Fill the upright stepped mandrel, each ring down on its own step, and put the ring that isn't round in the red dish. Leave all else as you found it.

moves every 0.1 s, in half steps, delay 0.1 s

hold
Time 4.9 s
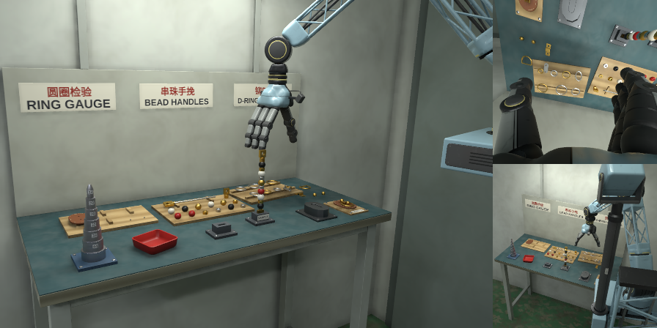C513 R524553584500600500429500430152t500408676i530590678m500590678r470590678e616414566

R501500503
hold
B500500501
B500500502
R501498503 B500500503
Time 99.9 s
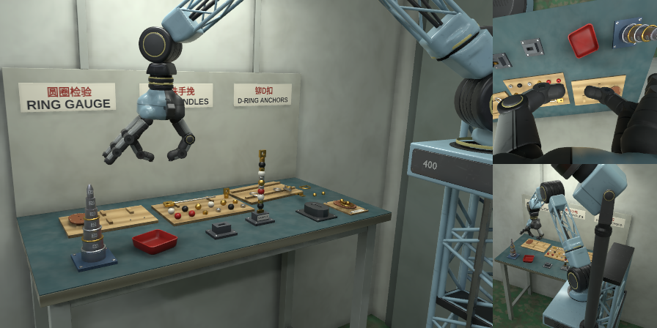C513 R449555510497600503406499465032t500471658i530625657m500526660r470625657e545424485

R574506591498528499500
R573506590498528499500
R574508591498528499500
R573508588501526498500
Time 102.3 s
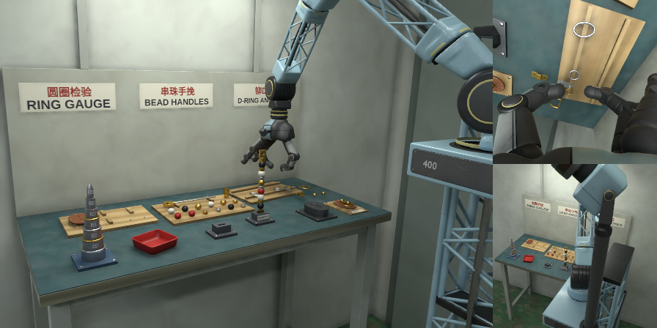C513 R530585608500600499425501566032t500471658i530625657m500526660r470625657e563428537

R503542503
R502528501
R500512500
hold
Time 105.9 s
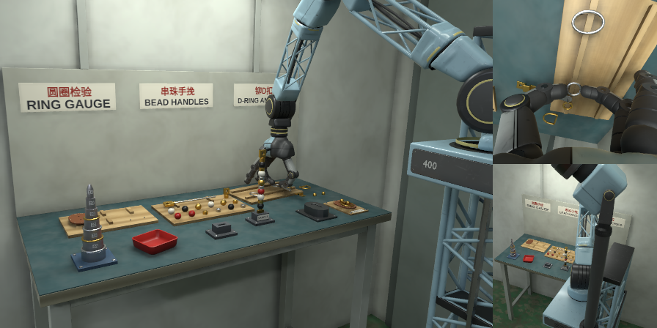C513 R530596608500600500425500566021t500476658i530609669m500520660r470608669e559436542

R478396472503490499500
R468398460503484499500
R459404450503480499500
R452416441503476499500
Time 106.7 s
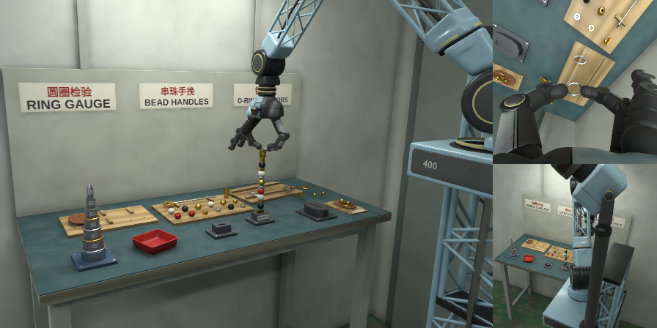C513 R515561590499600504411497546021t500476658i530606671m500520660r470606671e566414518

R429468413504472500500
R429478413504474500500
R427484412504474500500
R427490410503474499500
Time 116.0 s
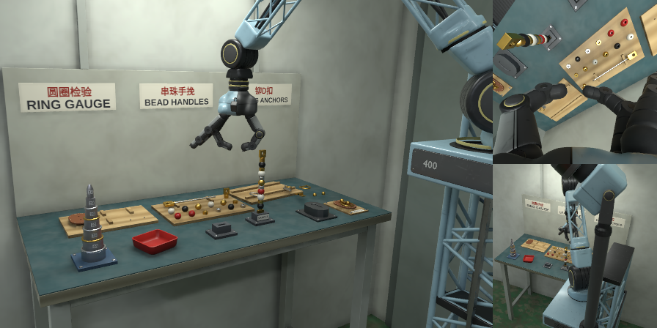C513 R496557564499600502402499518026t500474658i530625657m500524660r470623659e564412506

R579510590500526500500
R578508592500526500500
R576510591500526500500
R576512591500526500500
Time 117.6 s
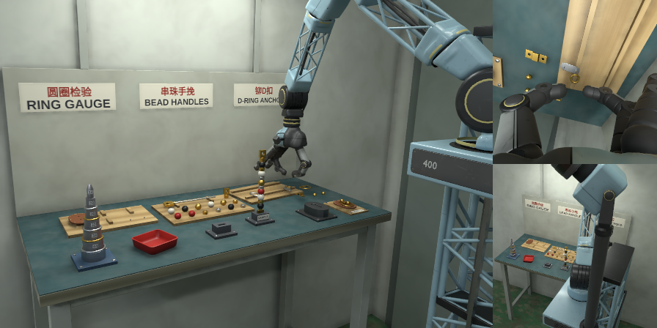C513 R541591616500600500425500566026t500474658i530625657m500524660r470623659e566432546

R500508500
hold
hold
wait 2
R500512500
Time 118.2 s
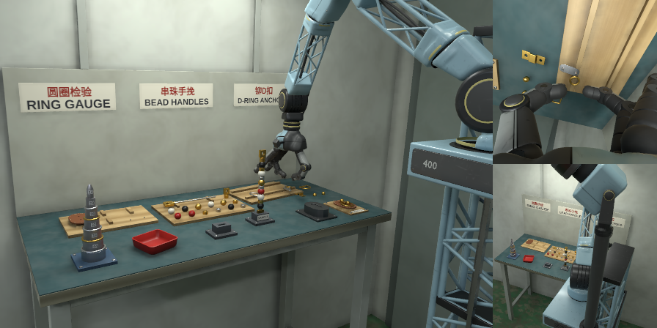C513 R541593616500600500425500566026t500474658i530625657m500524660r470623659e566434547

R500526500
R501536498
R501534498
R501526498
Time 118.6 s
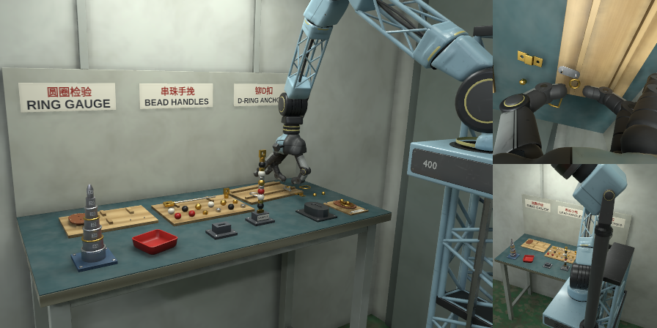C513 R541597616500600500425500566026t500474658i530625657m500524660r470623659e565436549

R500518500
R500510500
R500502500
hold
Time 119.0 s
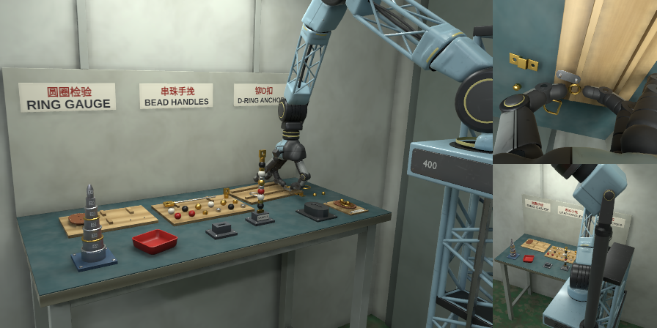C513 R541601616500600500425500566026t500474658i530625657m500524660r470623659e564439551

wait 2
Rt500502500m500498500r500502498
Rt500505500m500495500
Rm500495500
Rt500504500m500495500
Rt500503500m500495500
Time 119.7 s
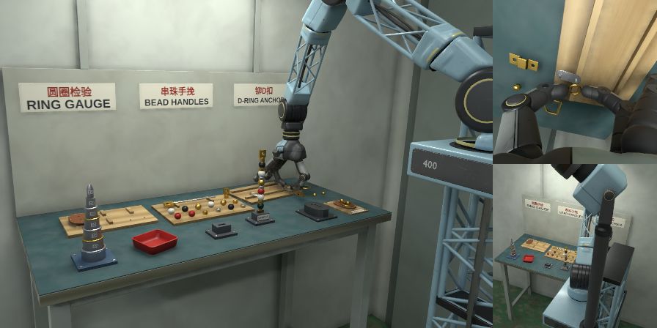C513 R541601616500600500425500566019t500478658i530625657m500520660r470622660e564439551

Rt500503500m500495500
R500500500t500500498i500499501m500497498r500502498
Rt500500498i500496503r500499501
Ri500495505r500498502
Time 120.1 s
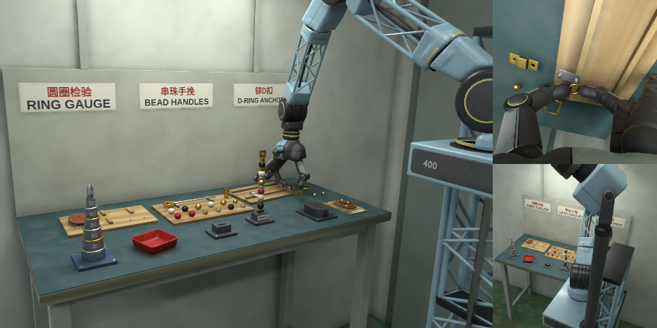C513 R541601616500600500425500566015t500479658i530624657m500517660r470621660e564439551

Ri500495505r500497502
Ri500493506
Ri500495504r500498501
Ri500498502r500495503
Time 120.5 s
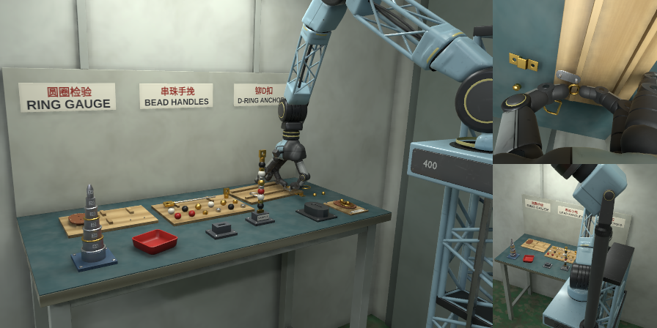C513 R541601616500600500425500566016t500478657i530618663m500517660r470617663e564439551

Rr500494505
R498490499i500502499r500493505
R498470499t500503499i500499500m500497499r500494504
R497444497r500498501
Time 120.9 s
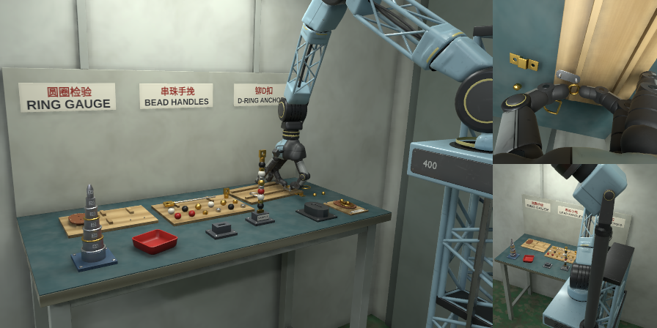C513 R541600616500600500425500566016t500478657i530617664m500517660r470611668e564439551

R495422492500498500500i500498501r500497502
R487406484500494500500r500497502
R478398472498490499500
R469398463498486499500
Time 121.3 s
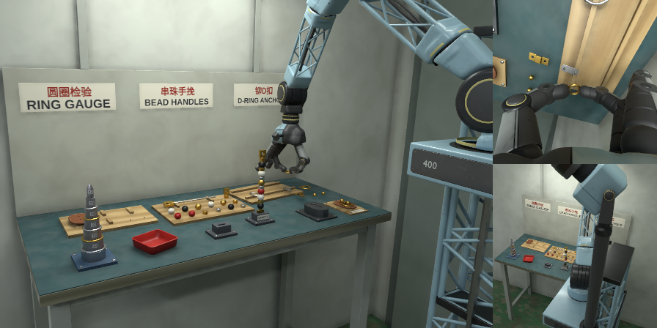C513 R539584614499600501423499564015t500479657i530608670m500517660r470607670e567430544

R457406449500482500500
R448418439500480500500
R441430430499476497500
R437442424499474497500e496470437
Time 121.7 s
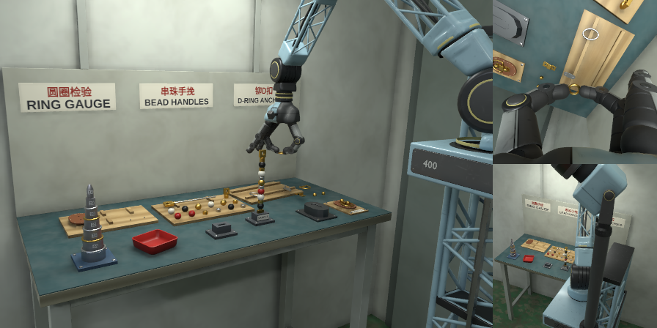C513 R530566604499600501416499554015t500479657i530608670m500517660r470606671e571418531

R433454419498474499500
R430464415500476500500
R428472414500476500500
R424480413500474500500
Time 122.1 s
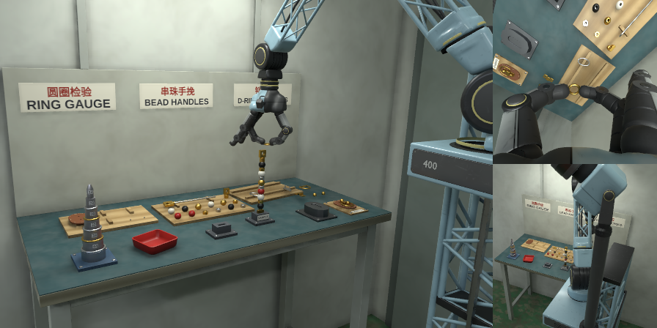C513 R517557588500600501408499538015t500479657i530608670m500517660r470606671e570412519

R424488413498474499500
R427492412498474499500
R425496411500474500500
R425498411499474502500
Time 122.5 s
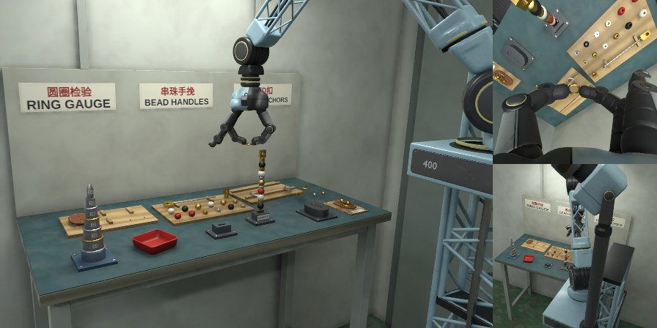C513 R502555570500600500402500521015t500479657i530608670m500517660r470606671e567411511

R425500411499476502500
R426500414500476500500
R425500411500474500500
R426500409499474502500
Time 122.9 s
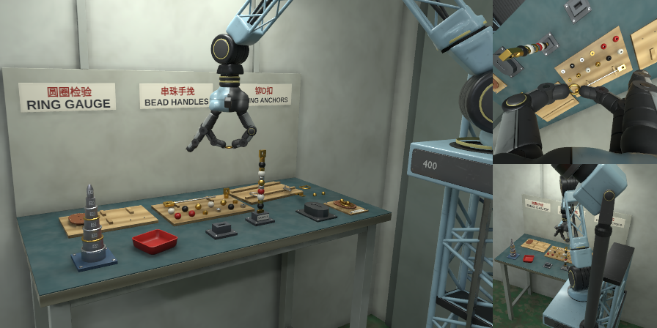C513 R486554552500600501400500503015t500479657i530608670m500517660r470606671e563412504

R427500412499474502500
R425500411500474500500
R425500411500474500500
R425500411500476500500
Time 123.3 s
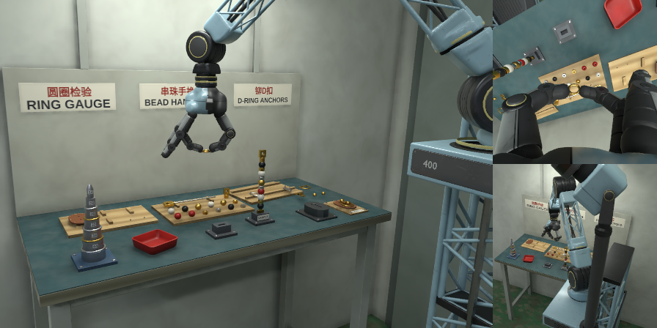C513 R471555534500600501401500485015t500479657i530608670m500517660r470606671e557415497

R426498414499476502500
R425500411499474502500
R425500411499474502500
R425500411500474500500
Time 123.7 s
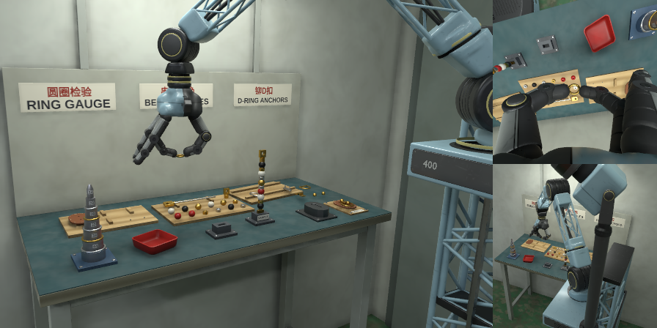C513 R456554516500600500405500467015t500479657i530608670m500517660r470606671e550420492

R424500413500476500500
R425500411499476502500
R425500411499474502500
R427498412499476502500
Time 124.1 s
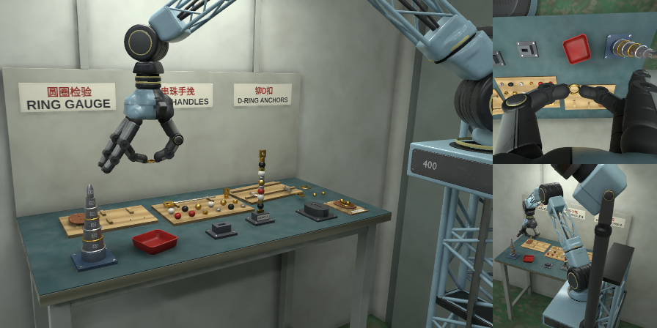C513 R440554499500600500412500452015t500479657i530608670m500517660r470606671e542428486

R425502411500478500500
R427502416499484502500
R434500421499488502500
R444498434499492502500
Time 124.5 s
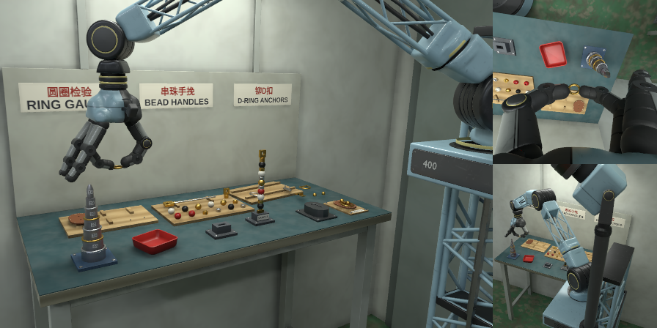C513 R425555481500600500420500440015t500479657i530608670m500517660r470606671e533438479

R452500445
R464500460
R478500474
R489498485
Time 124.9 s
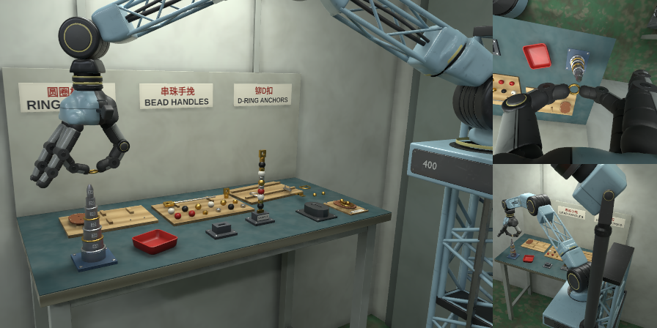C513 R416554471500600500422500438015t500479657i530608670m500517660r470606671e527448474

R496500494
hold
hold
hold
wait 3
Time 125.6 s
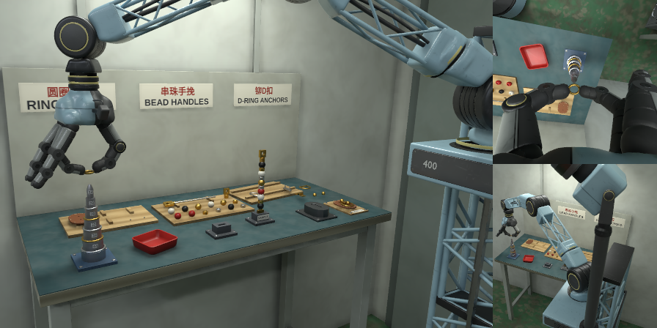C513 R416554470499600500422500438015t500479657i530608670m500517660r470606671e526449473

R500512500499500497500
R501524498497500497500t500502500m500496498r500499500
R501532498497500497500
R500528500496500499500
R500522500496500499500
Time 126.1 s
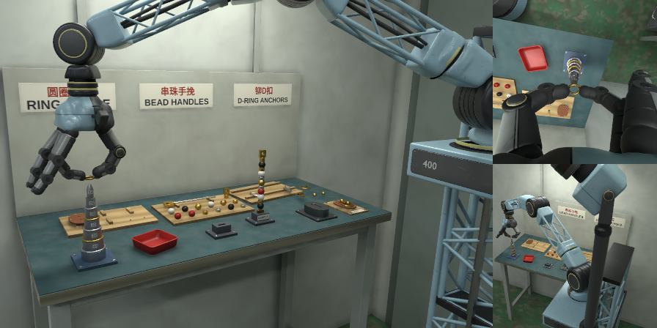C513 R416558470501600499422500438015t500479658i530608670m500517660r470605671e525452474

R500518500
R500518500
R501518498
R500520500
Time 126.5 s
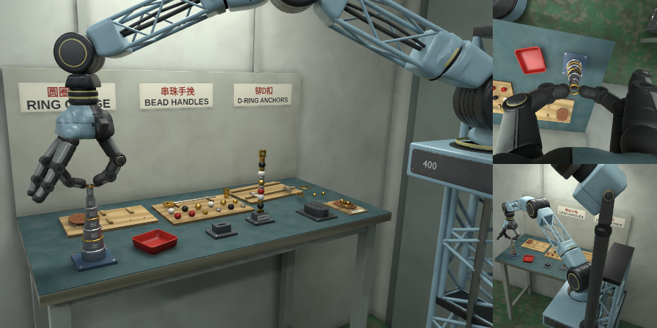C513 R416563470502600497422500438015t500479658i530608670m500517660r470605671e523454475

R500520500
R500520500
R500518500
R500512500
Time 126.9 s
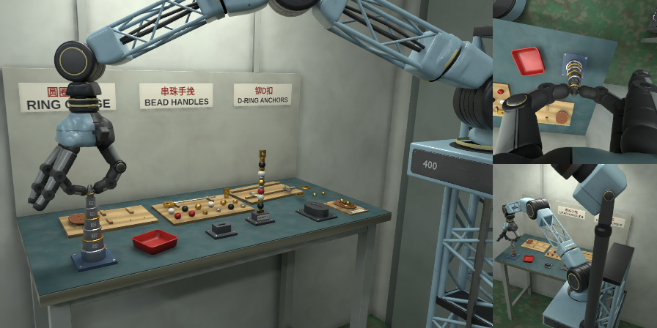C513 R416567470502600497422500438015t500479658i530608670m500517660r470605671e522456475

hold
hold
Rt500501499i500503498m500498499
Rt500500499i500501500m500499500
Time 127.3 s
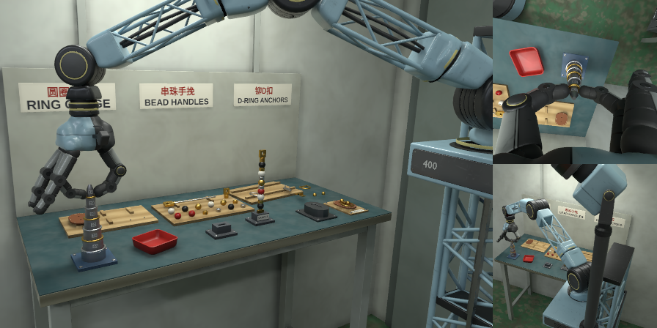C513 R416568470502600497422500438015t500479658i530608670m500517660r470605671e522457475

Rt500499500m500501500
hold
Rt500498500i500499500m500502500
Ri500498502m500502500
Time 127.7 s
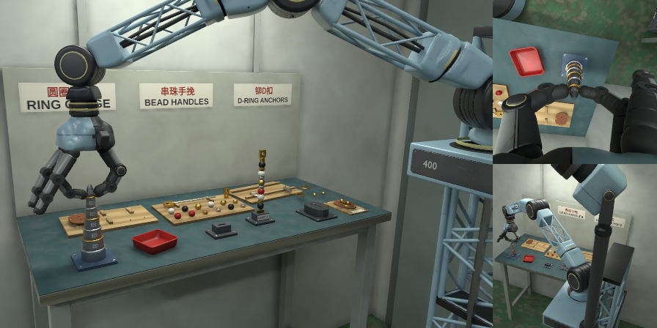C513 R416568470502600497422500438017t500478658i530608670m500518660r470605671e522457475

Rt500495500i500507495m500506500r500509495
Rt500494500i500513491m500507500r500513491
Rt500495500i500513490r500514490
Ri500511491r500511491
Rt500499500r500508494
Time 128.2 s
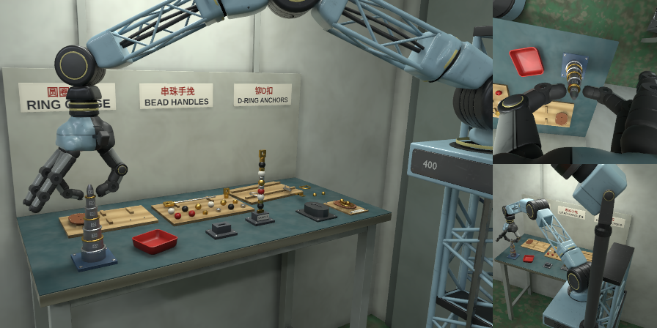C513 R416568470502600497422500438028t500473658i530617663m500524660r470616664e522457475

Ri500504496m500501500r500505496
R501488498i500502498
R501470498
R509446510i500501499r500503497
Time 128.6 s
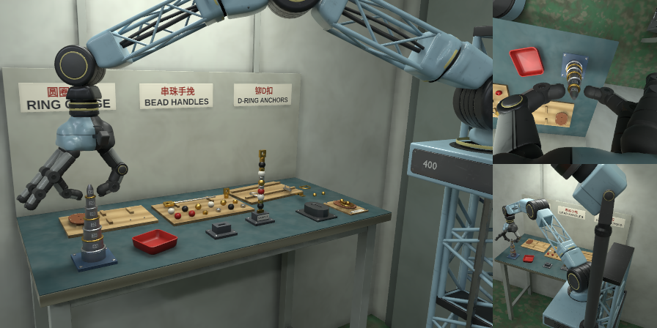C513 R416568470502600497422500438031t500472658i530623658m500526660r470623659e522456475

R522430528501504498500i500501499
R538436551501512498500
R553458568500524500500
R559484576500532500500
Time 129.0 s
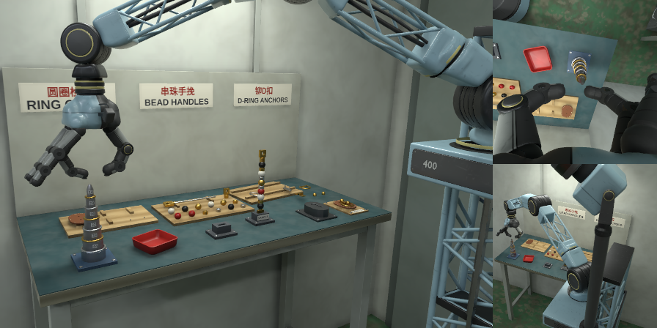C513 R419556474502600497420500440031t500472658i530624657m500526660r470622659e527447477

R554498570501538498500
R545506560501540498500
R541510554501540498500
R543512555501540498500
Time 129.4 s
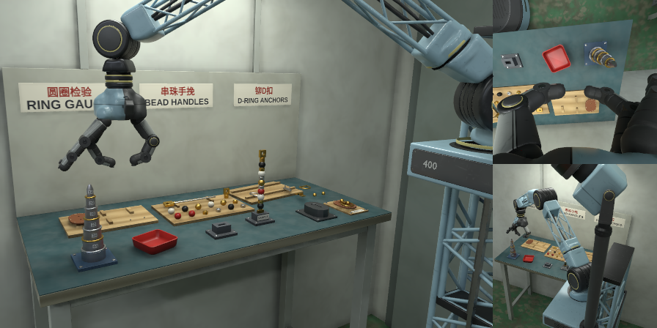C513 R430554488501600497407500462031t500472658i530625657m500526660r470622659e534437481

R542514553501538498500
R542516553501538498500
R540514552501538498500
R541516554501540498500
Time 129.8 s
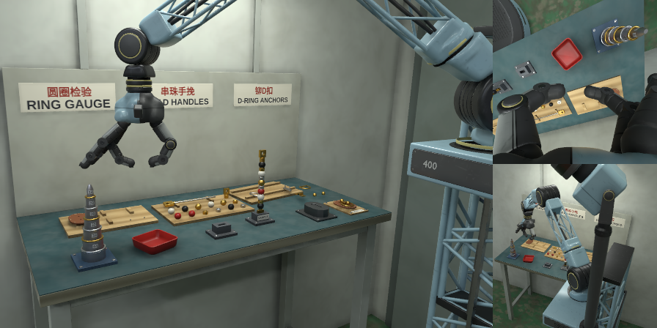C513 R439557499501600497401500489031t500472658i530625657m500526660r470623659e538432483

R540518552501540498500
R542516553500540500500
R542514553500540500500
R541514554501540498500
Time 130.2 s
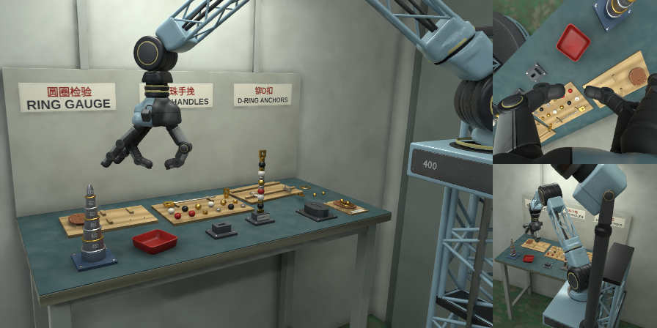C513 R447560510500600497401501517031t500472658i530625657m500526660r470623659e541429486

R540516552501538498500
R540516552503538499500
R542516553503538499500
R542516553501540498500
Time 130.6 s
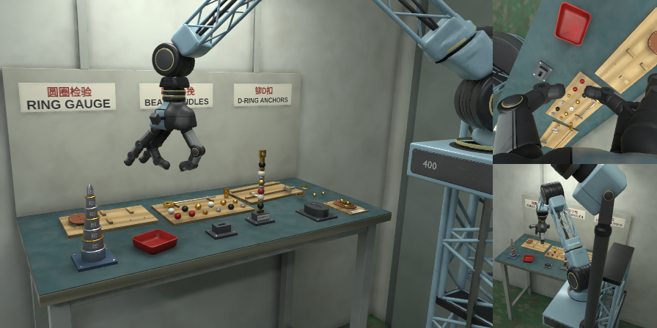C513 R455564520500600497410501543031t500472658i530625657m500526660r470623659e543427488

R540516552500540500500
R539516554500540500500
R542516553501538498500
R540516552501538498500
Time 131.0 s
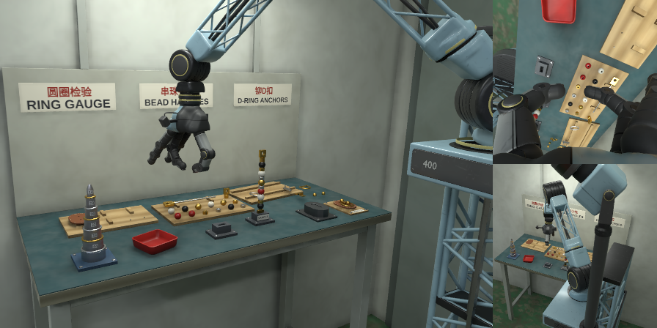C513 R464567531499600497425501567031t500472658i530625657m500526660r470623659e544426490

R540516552503538499500e499502504
R542516553503540499500e499502504
R542516553501540498500e497504507
R541516554500540500500
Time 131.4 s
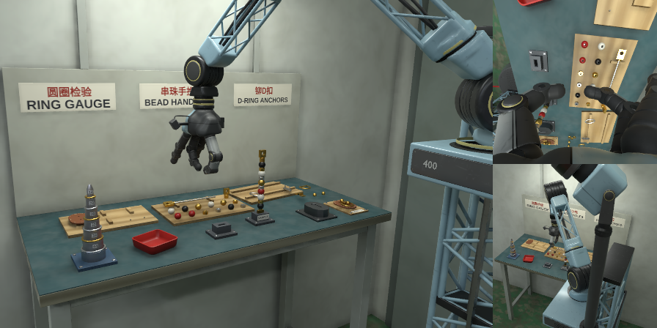C513 R472570542499600498446501584031t500472658i530625657m500526660r470623659e544426492

R541516554500540500500
R540516552503538499500
R540516552503538499500
R540516552501538498500
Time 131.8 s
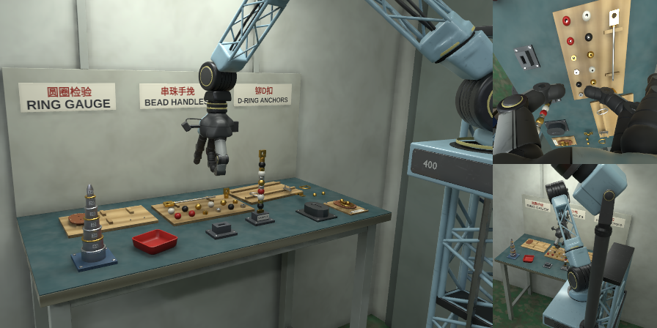C513 R480573553499600498472501596031t500472658i530625657m500526660r470623659e544427495

R542516553500540500500
R540516552500540500500
R542516553503540499500
R540516552501538498500
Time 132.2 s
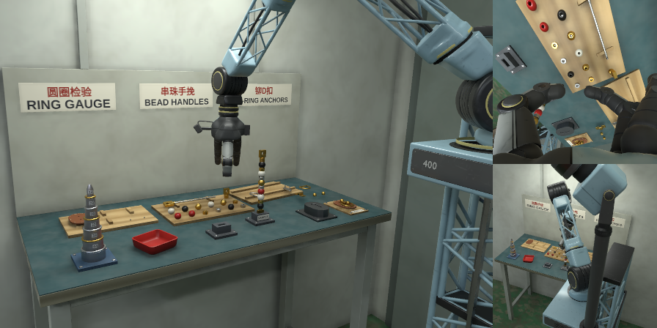C513 R488577563499600499499501600031t500472658i530625657m500526660r470623659e543429498

R540516552501538498500
R543520555500540500500
R546522558502540501500
R548528564503536499500
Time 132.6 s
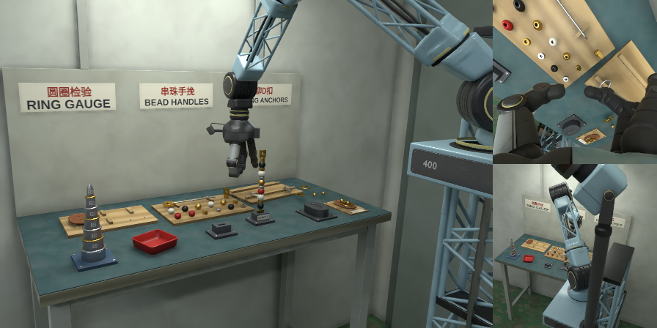C513 R497580574500600499527501596031t500472658i530625657m500526660r470623659e542431503

R551532569501530498500
R548538564500522500500
R541540554502514501500
R529536535502506501500
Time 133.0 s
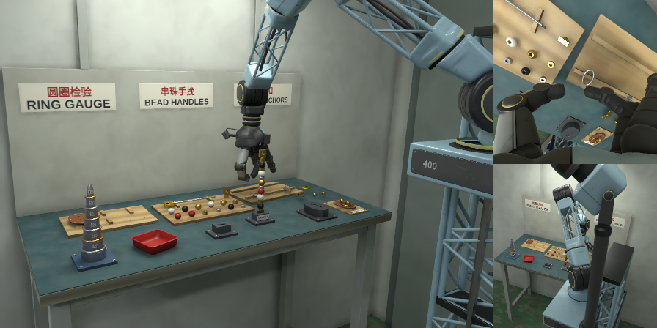C513 R506587587500600500547500588031t500472658i530625657m500526660r470623659e540436512

R515530516
R506518507
hold
hold
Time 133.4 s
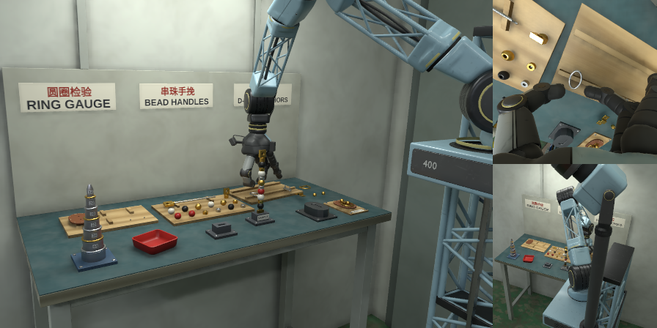C513 R511593592500600500549500587031t500472658i530625657m500526660r470623659e540440517

hold
hold
hold
R498512499
R498526499500502500500
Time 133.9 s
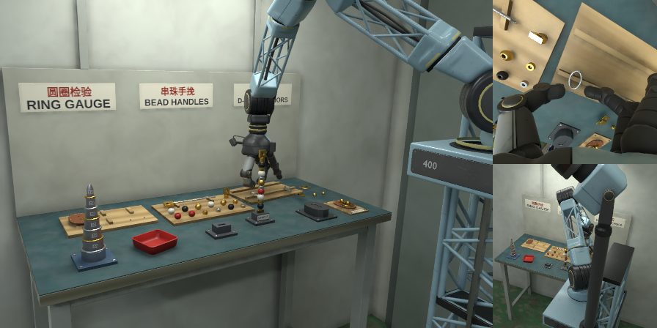C513 R511593592500600500549500587031t500472658i530625657m500526660r470623659e540440517

R498536499
R497534501500502500500
R500526500500502500500
R498518499
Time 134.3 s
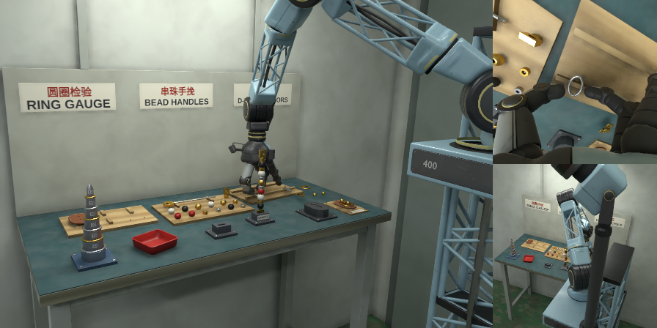C513 R510600592500600500550500586031t500472658i530625657m500526660r470623659e538444519

hold
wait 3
Rt500504500m500497500r500502498
R502500501t500505500m500495500
hold
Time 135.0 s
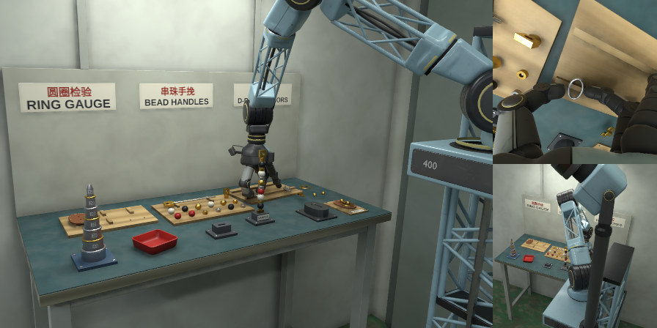C513 R510601592500600500551500586030t500472658i530625657m500526660r470622659e537445519

Rt500504500m500495500
Rt500503500m500495500
R500500500t500498500m500500501
Rt500500499i500497503m500498499r500501499
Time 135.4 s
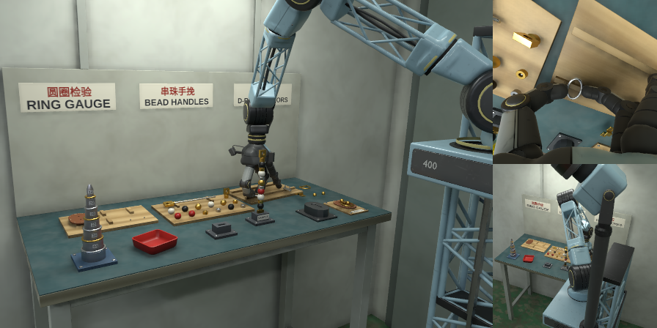C513 R510601592500600500551500586021t500476658i530625657m500521660r470622660e537445520

Ri500495505r500499501
Rt500502499i500493506m500497499r500497502
Ri500492506r500498502
Ri500496503r500498502
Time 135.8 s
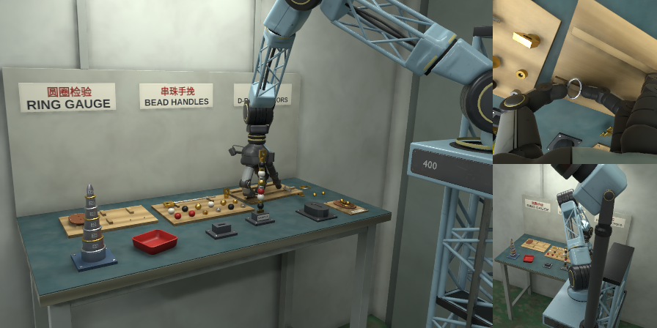C513 R510601592500600500551500586021t500476658i530621660m500520660r470620662e537445520

Ri500494504r500496503
Ri500493505r500498502
R499498497
R497484492
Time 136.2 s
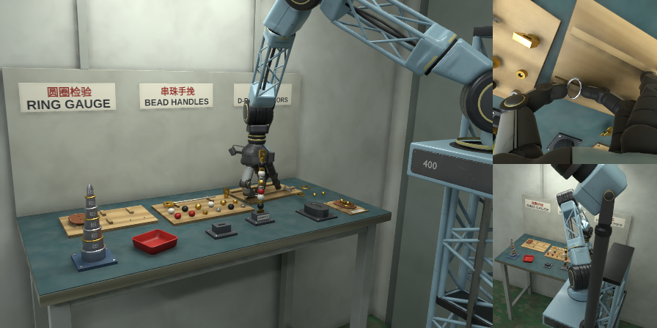C513 R510601592500600501551499586021t500476658i530616664m500520660r470615665e537445519

R489468483
R478456464
R465456441500496500500
R449462421500490500500
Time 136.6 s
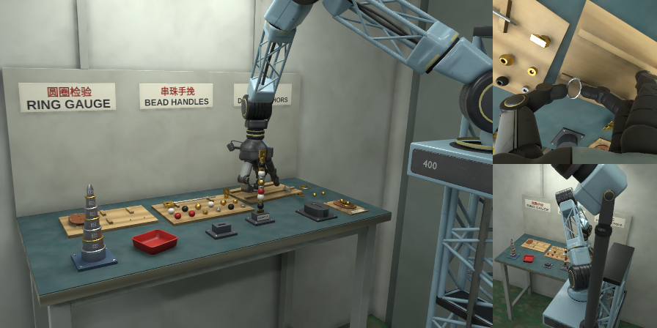C513 R508596588500600500551500586021t500476658i530611667m500520660r470615665e538442515

R443470409500486500500
R440478404498482499500
R439484402498480499500
R439490402500480500500
